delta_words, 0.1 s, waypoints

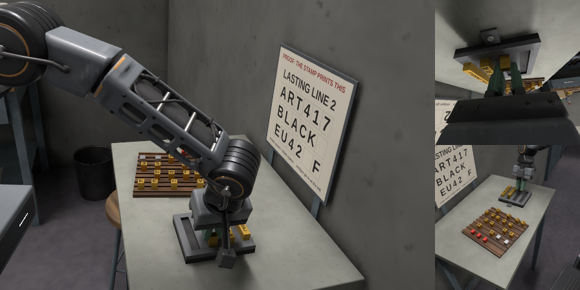R 26 458 554, -12 92 38, -96 -1 -30, 15. Camera 1369, 4 45 89, 100 -8 0

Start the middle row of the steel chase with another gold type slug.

R right 1 down 8 near 1 cw 1 tipright 1 close 15
